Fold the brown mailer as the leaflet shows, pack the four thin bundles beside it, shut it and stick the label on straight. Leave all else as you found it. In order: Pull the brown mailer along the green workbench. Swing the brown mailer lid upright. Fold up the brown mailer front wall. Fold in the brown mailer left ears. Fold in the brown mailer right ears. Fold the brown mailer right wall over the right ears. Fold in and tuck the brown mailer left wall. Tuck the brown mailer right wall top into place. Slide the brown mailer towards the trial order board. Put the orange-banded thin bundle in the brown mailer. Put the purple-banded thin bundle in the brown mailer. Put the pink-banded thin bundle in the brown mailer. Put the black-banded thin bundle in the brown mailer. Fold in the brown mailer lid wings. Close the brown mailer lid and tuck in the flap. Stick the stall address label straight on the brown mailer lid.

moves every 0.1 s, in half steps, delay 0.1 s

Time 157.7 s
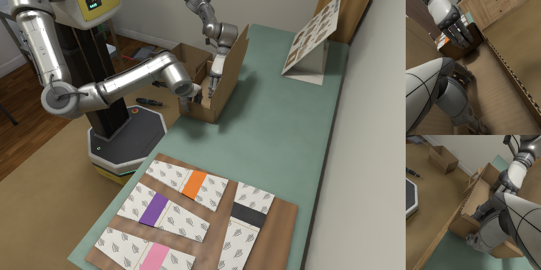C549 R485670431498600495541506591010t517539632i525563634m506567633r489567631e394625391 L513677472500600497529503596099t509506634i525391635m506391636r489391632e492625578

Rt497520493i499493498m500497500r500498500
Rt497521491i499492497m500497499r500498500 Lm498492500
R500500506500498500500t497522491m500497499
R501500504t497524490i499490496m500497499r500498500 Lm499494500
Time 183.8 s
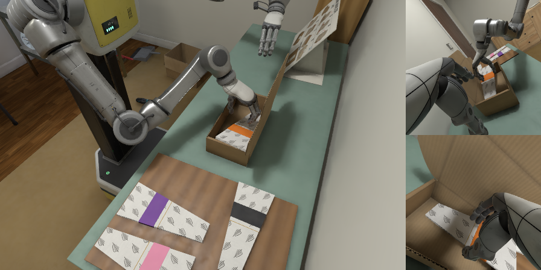C549 R534656411500600500590500457059t512513634i525589636m507589636r488589631e441641380 L558630472489591459525542587104t509511633i525389635m506387634r489386631e512609574

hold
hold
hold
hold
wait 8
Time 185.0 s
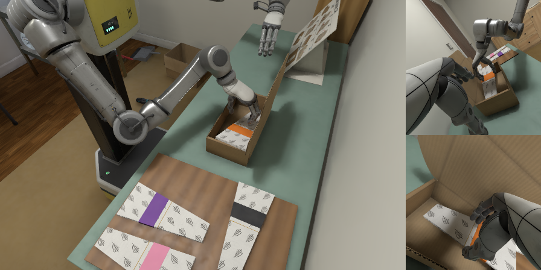C549 R534656411500600500590500457059t512513634i525589636m507589636r488589631e441641380 L558630472489591459525542587104t509511633i525389635m506387634r489386631e512609574

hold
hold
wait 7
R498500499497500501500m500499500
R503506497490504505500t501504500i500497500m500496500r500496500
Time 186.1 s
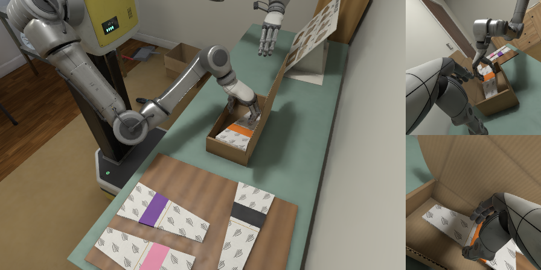C549 R534656411500600500590500457059t512513634i525589636m507589636r488589631e441641380 L558630472489591459525542587104t509511633i525389635m506387634r489386631e512609574

R509512492481506509500t501505500i500495500m500494500r500495500
R511516493476506511500m500494500r500495500e537470501
R509518492476506511500t501504500i500495500r500495500e540462494
R510516488476508511500t500509499i500495499m500497499r500497500e539468504
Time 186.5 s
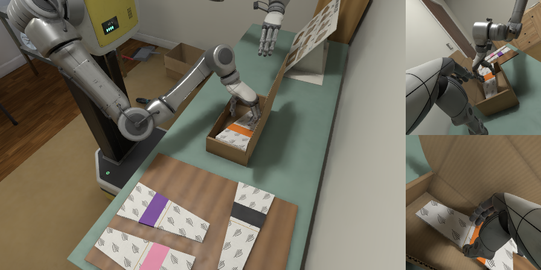C549 R536659409493599488588500453050t513518634i525584636m507584636r488585631e446638381 L559630472489591459525542587104t509511633i525389635m506387634r489386631e512609574

R507516490476508509500t500499500i500498500m500499500r500499500e533478515
R504514495486504506500t500501500i500498500m500499500r500499500
R499510496t500498500i500501500
R495510494
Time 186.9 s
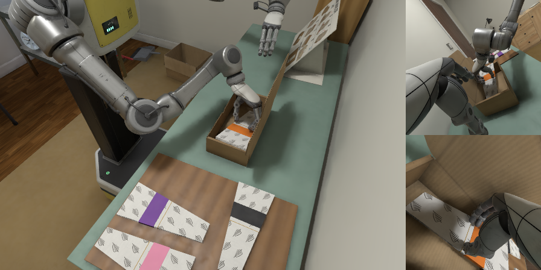C549 R537663407485595472586498449044t514520634i525581635m507581636r488582631e452633383 L559630472489591459525542587104t509511633i525389635m506387634r489386631e512609574

R493510496
R486510498500496500500m500501500
R481510500499494502500
R476508503501494503500t500498501
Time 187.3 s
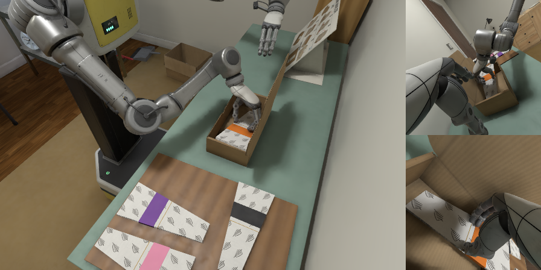C549 R537664407487595472587497451043t514522633i525582635m507581635r488581631e451634382 L558630472489591459525542587104t509511633i525389635m506387634r489386631e512609574

R473508504501494503500t499496501
R473508504501494503500i500496501
R478506503501494503500t500499500
R491496501t500501500i500496500
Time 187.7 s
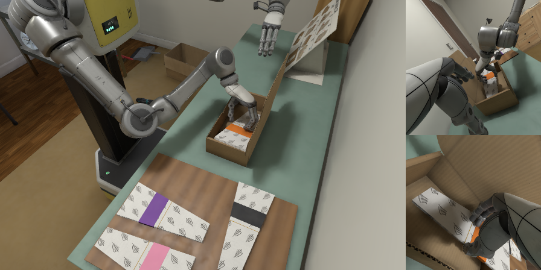C549 R533664408488595471589497455047t514520634i525583635m507582635r488581631e448636380 L558630472489591459525542587104t509511633i525389635m506387634r489386631e512609574

R504486501t500499500i500498500m500502500r500502500
R511486499t499495500i500504500m500505500r500506500
R510490495t500499500i500502500m500501500r500502500
R506494495500498500500t500497500i500505500m500503500r500503500
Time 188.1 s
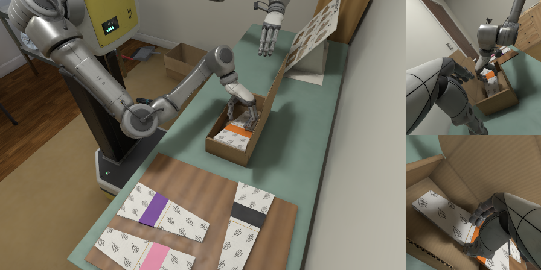C549 R533663408488595472590498456048t513519634i525582636m507584635r488584631e449635380 L559631472489591459525542587104t509511633i525389635m506387634r489386631e512609574

Rt499495500i500506500m500505500r500505500
Rt499491500i500510500m500509500r500509500
Rt498489500i500510500m500510500r500511500
Rt498489500i500511500m500511500r500511500
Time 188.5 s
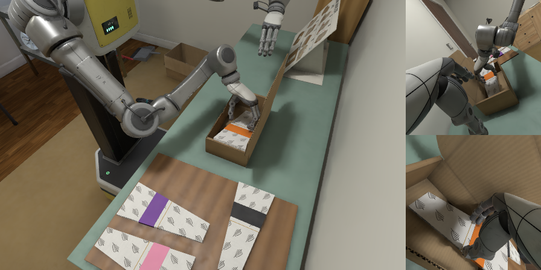C549 R534662408488595471590499457061t512513634i525589636m507590635r488590631e449634380 L558630472489591459525542587104t509511633i525389635m506387634r489386631e512609574

Rt498489500i500511500m500511500r500511500
Rt498489500i500511500m500511500r500511500
Rt498490499i500508500m500511500r500510500
Rt499491498i500509498m500510499r500510499
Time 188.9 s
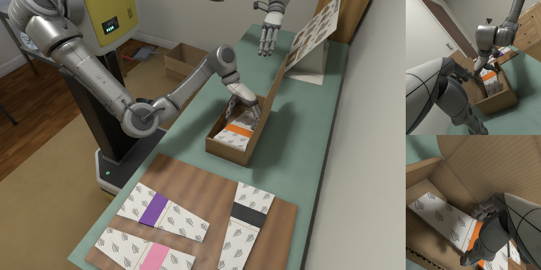C549 R534662408488595471590499457089t510498634i525604636m507604636r488604632e449634380 L558630472489591459525542587104t509511633i525389635m506387634r489386631e512609574

hold
hold
Ri500502500m500503500
Rt500499500
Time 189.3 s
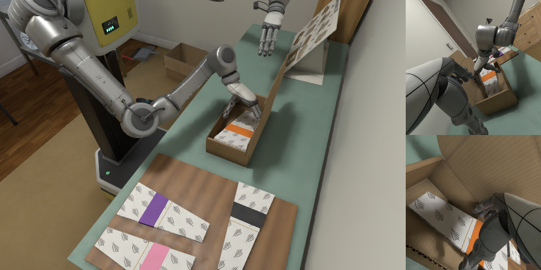C549 R534662408488595471590499457104t509490633i525613634m507612635r488614631e449634380 L558630472489591459525542587104t509511633i525389635m506387634r489386631e512609574

hold
hold
Rm499501499
hold
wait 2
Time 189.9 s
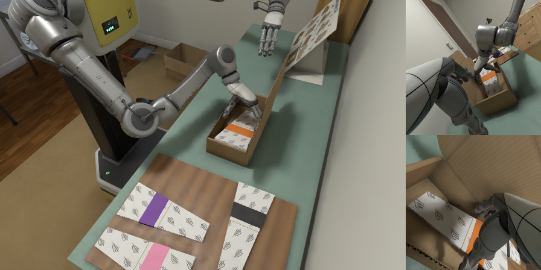C549 R534662408488595471590499457104t509489633i525614634m506614634r488614631e449634380 L558630472489591459525542587104t509511633i525389635m506387634r489386631e512609574

hold
hold
R497498497
Rm500500501
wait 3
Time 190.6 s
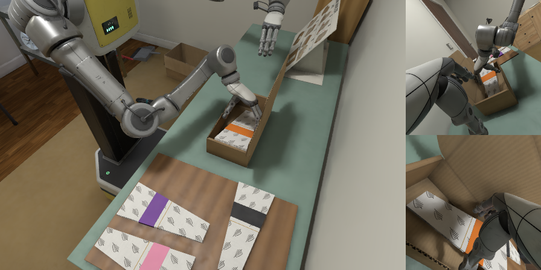C549 R534662408488595471590498457104t509489633i525614634m506615635r488614631e449634380 L558630472489591459525542587104t509511633i525389635m506387634r489386631e512609574

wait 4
R502504494502502501500
R506508487504504501500
R504512489
R498516493m501500499
